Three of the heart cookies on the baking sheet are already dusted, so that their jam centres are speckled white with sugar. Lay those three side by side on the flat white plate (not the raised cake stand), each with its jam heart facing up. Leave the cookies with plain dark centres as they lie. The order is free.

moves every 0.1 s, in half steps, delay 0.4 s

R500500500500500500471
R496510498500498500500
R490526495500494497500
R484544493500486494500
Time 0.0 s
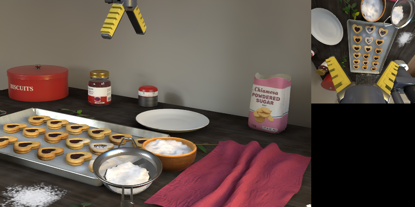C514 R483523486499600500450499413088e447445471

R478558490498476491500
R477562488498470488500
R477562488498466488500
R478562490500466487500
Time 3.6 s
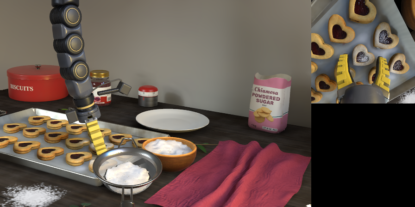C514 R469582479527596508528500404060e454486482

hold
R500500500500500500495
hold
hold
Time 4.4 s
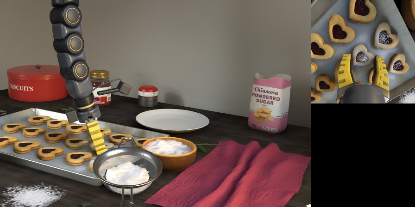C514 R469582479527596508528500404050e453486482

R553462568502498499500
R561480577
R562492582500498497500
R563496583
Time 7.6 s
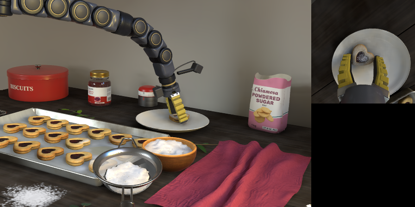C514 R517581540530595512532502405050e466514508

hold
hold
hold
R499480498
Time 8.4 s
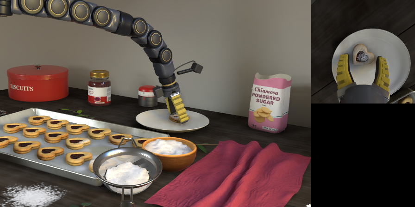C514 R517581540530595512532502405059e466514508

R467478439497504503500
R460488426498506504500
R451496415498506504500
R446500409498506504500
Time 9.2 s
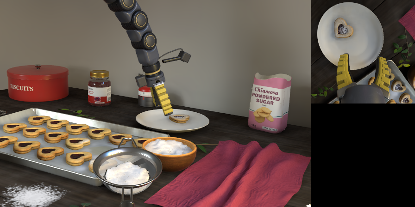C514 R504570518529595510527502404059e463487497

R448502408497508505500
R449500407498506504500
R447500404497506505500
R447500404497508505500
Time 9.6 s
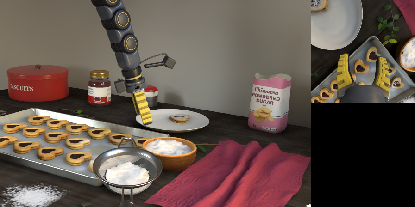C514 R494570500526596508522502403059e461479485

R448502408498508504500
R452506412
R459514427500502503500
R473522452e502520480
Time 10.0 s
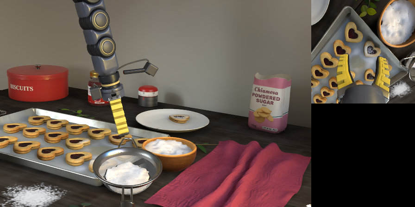C514 R480570477523597504516500401059e458474473

R486522475e504522499
R494516490e505516503
R500510500e503510503
Re503506503
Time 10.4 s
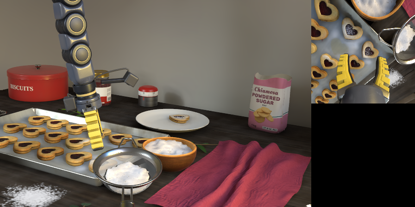C514 R471572461521598503513501401059e456474461

R501502502
hold
hold
hold
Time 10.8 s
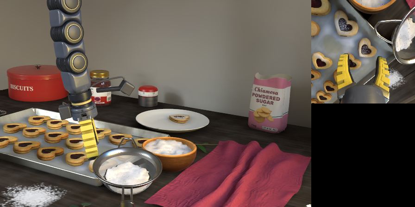C514 R469575458520598503513501401059e457478461

R511510491500504500500
R521520482500508500500
R517526486
R506526498
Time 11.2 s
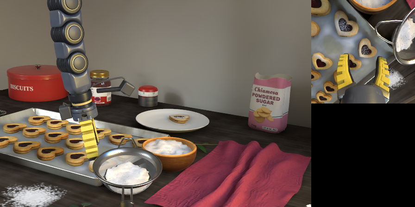C514 R469575458521598503513500401059e457478461

R500520500
R500514500
hold
hold
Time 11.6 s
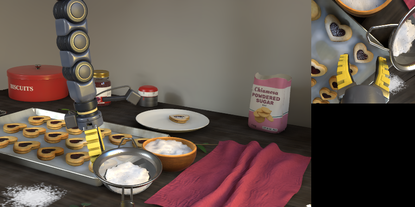C514 R472580455521598503510501400059e460482459

hold
R499500498500500500486
hold
hold
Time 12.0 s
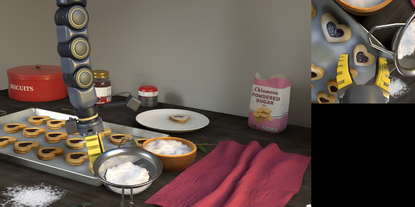C514 R473582455521598502510500400059e461485460

hold
hold
hold
hold
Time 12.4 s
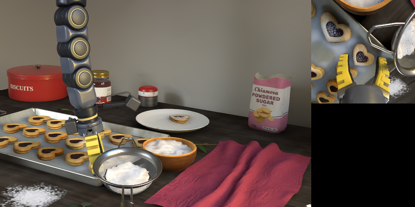C514 R472582455521598502510500400059e461485460

R498500501498500501496
hold
hold
hold
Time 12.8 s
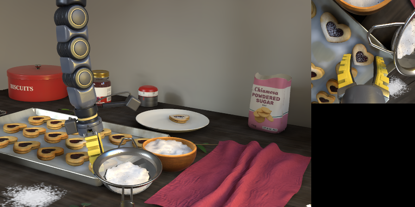C514 R472582455521598502510500400049e461485460

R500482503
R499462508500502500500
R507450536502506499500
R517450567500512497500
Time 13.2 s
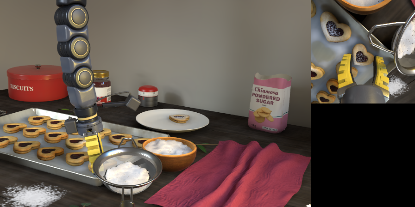C514 R472582455520598502510500400049e461485461

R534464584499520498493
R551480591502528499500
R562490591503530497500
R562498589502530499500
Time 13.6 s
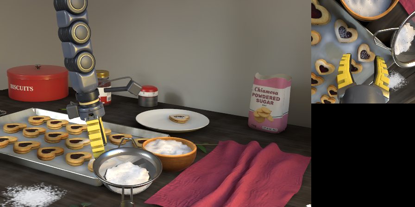C514 R473574461521598502506500400052e458478462

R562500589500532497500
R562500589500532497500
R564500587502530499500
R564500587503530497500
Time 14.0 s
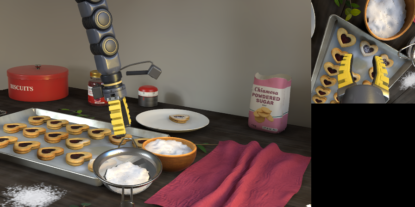C514 R484570479522598497486500401046e457475476

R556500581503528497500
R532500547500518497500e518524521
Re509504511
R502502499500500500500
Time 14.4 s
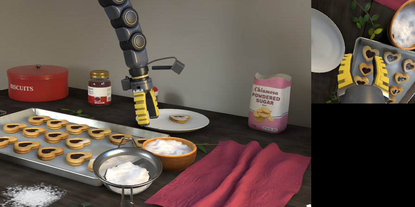C514 R499570499522597492464501407046e460481490

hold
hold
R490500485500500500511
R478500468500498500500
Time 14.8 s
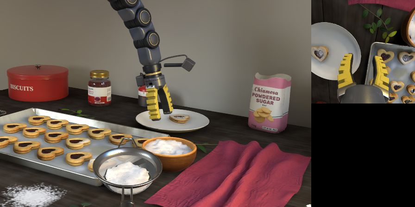C514 R505570507523597490453502412046e464487495

R465500446500490500500
R453500430498480501500
R446498418500474503500
R444498416500472503500
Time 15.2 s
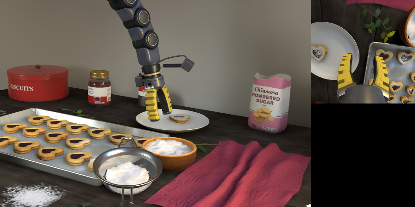C514 R503570505523597490454502411056e464486495

R441502416497472503500
R443500417497472503500
R441502416498472504500
R443502417500472503500
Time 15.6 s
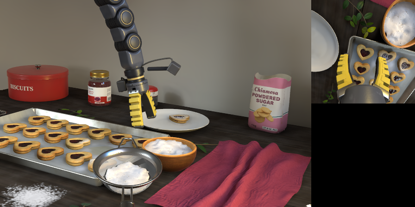C514 R493570489523597494468502405059e460479487

R447506422500474503500
R453512430498478501500
R466518448498488501500
R478524468498494501500
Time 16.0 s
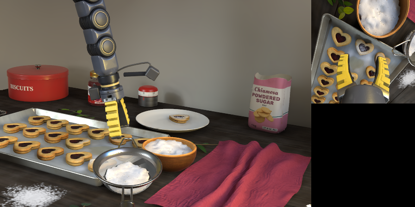C514 R482570474522598497486501401059e457474474

R492520488
R497512497
R500506500
R500504500
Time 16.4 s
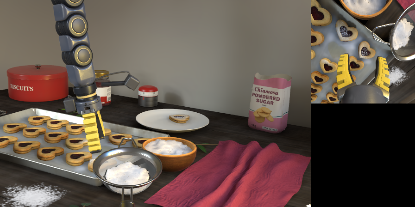C514 R471573459521598501502500400059e456475463

hold
hold
hold
R509512495500504500500
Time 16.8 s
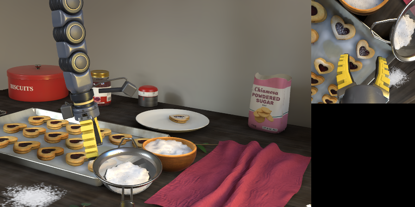C514 R470575458521598501503500400059e457478463

R513524491500508500500
R509528492
R502524499
R500518500
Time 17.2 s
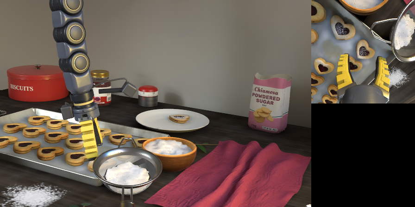C514 R470576458521598500502500400059e457478463

R500512500
R499506498
hold
hold
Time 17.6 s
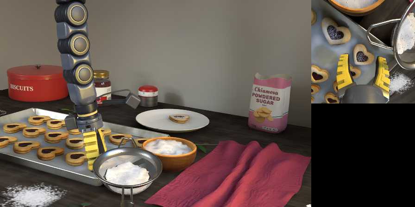C514 R472581456521598500499500400059e460484463

hold
R500500500500500500487
hold
hold
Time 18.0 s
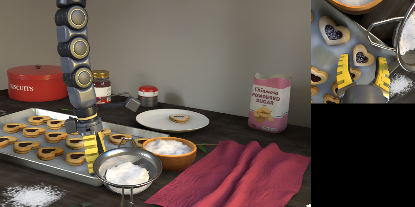C514 R472582456521598500499500400059e460485464

hold
hold
R500502500500500500495
hold
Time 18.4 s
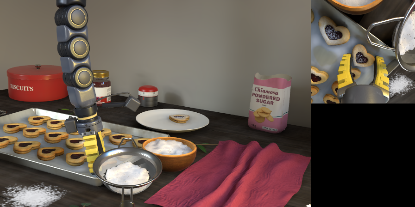C514 R472582456521598500499500400050e460485463

hold
hold
R500494500
R498486501
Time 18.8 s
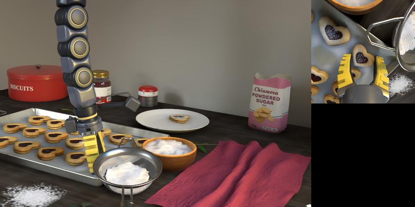C514 R472582456521598500499500400050e460485463

R498478504
R498474504
R500480503
R498492501
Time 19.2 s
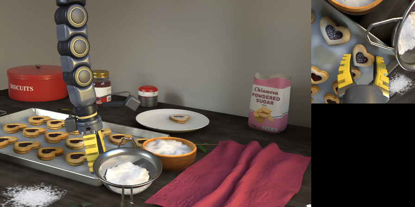C514 R472582456521598500499500400049e460485463

hold
hold
R503486510
R507472523500502500500
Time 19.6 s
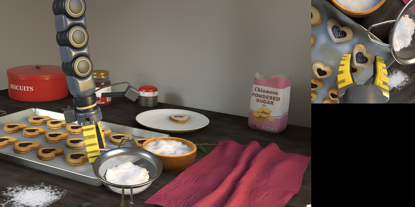C514 R472577457521598500499500400049e458480463

R522466544500508500500
R540470566502516499500
R552480579502522499500
R557490585500528497500
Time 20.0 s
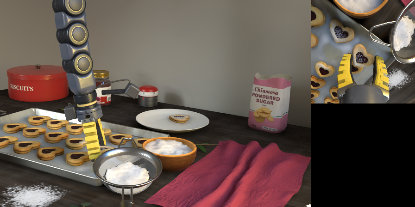C514 R472576458521598500499500400049e458479463

R557498585500530497500
R557500585503530497500
R559500584503530497500
R557500583500530497500
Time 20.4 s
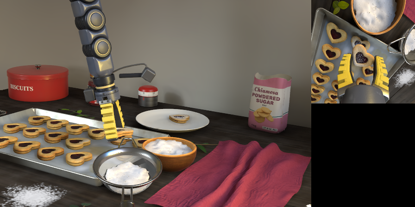C514 R481570473522598497486500401049e457474472

R559500584500530497500
R556502584502530499500e528540536
R555498580503530497500e533540535
R554500572502528496500e528548539
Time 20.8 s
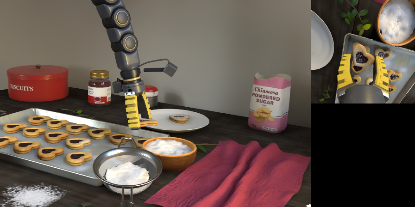C514 R494570491522597492463501407049e459478486

R546504563500522497500e520552538
R537508550500514497500e513552534
R534510542500510497500e509558529
R526516536499508498500
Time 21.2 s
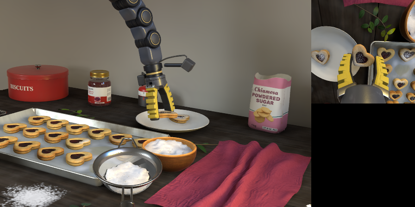C514 R506570509521597488443503418049e464487495

R517522530500504500500
R511524519
R505518509
R501510502
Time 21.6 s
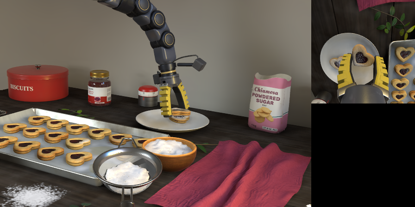C514 R515572520521597486435503424049e468499503

R500504500
R500504500
hold
hold
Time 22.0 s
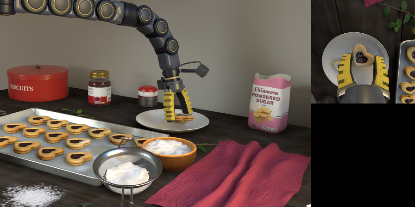C514 R517576523521597486434503425049e469510505

hold
R501512502
R500522503
R498522501
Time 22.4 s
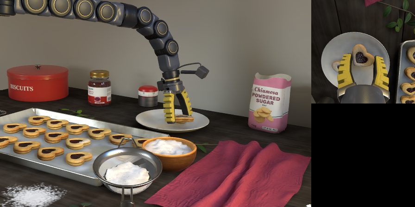C514 R517577523521597486434503425049e469511505

R500514503
R500508500
hold
hold
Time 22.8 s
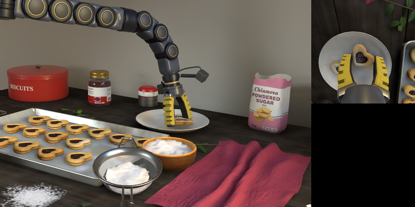C514 R517580523521597486434503425049e469514505

hold
R501500502500500500510
R501500502500500500508
R500500500
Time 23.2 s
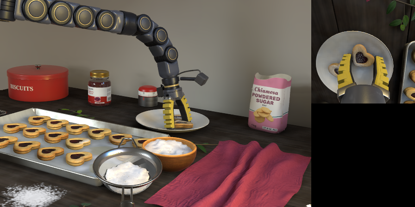C514 R517581523521597486434503425049e468516505

hold
hold
hold
R500482500
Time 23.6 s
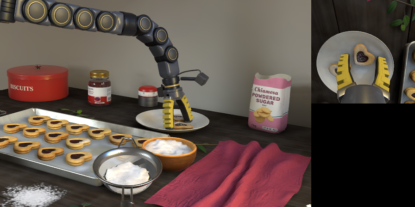C514 R517581524521597486434503425058e468516505

R499466498
R490464488501498502500
R481470474501494504500e504428473
R477470467501490504500e501432465
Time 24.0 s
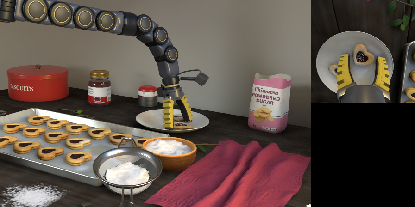C514 R517581523521597486434503425058e468516505

R471474459502486506500e496436459
R459480446502478509500e488436449
R448490426502470512500
R444498419503468513500
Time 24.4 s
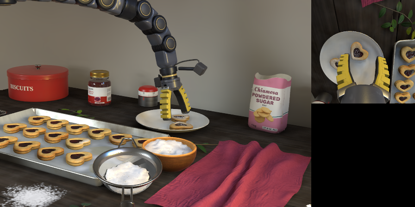C514 R514573520520597487437503423058e469504503

R447500422503470513500
R448500424503468513500
R448498424503468513500
R445500420502468514500
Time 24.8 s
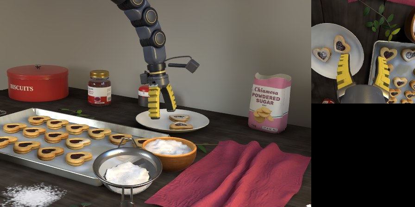C514 R504570507516598492451501413058e466490493

R448502424502470514500
R450508429502472512500
R458514441501480507500
R472522461501490504500
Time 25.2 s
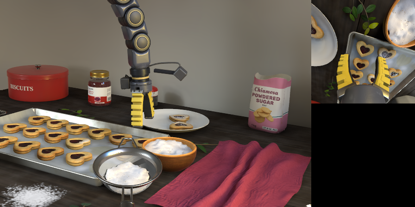C514 R493570490508600498472500404058e463480484

R487522479
R492518491498498501500
R499510498
R501504502
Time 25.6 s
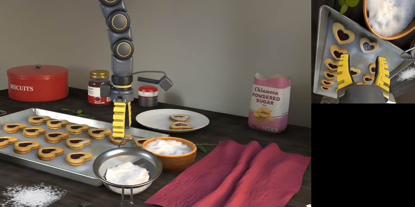C514 R482572476501600500489500401058e464477473

R500502500
hold
hold
hold
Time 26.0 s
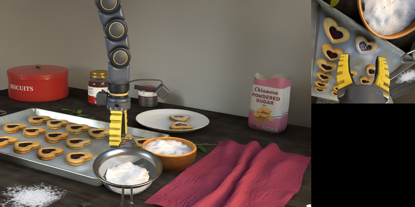C514 R481575474500600500491500400058e465479471

R506504498500504500503
R512508495500508500500
R515512493
R515516493
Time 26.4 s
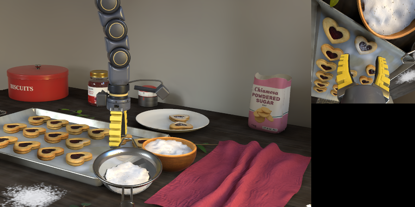C514 R481575474500600500490500400058e465480471

R509522495
R503524497
R500518500
R501512502
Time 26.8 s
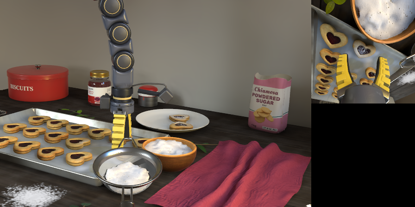C514 R483577473500600500487500401062e466481470

hold
hold
hold
R500500500500500500488
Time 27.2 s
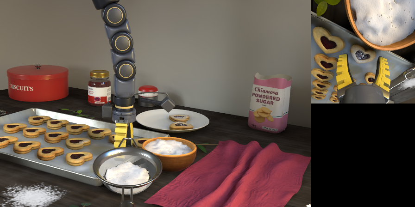C514 R484582473499600500487500401062e468486470

hold
hold
hold
R500500500500500500496
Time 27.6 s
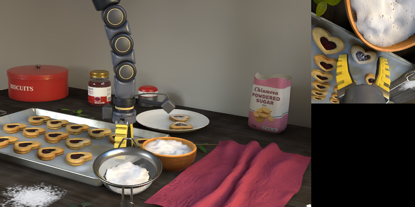C514 R484582473500600500487500401062e468486470

hold
hold
R498484501
R497466505
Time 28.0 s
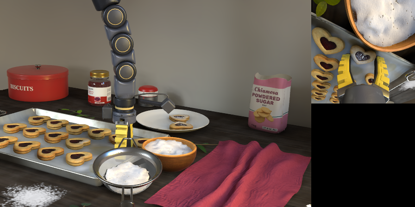C514 R484582473500600500487500401053e468486470

R496452532
R497450561
R508460580
R523474591500498500500
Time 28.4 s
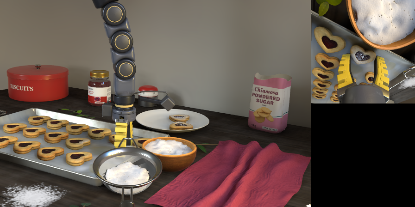C514 R484580473500600500487500401052e468485470

R529488593
R534496595502498499500
R536500595
R539500593501498502500
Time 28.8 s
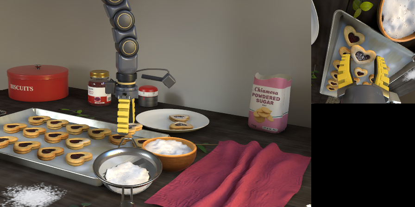C514 R485571486500600499487499401052e463478478

R538502588
R538500588502498499500e518548540
R532508581e512552545
R527518566e509562545
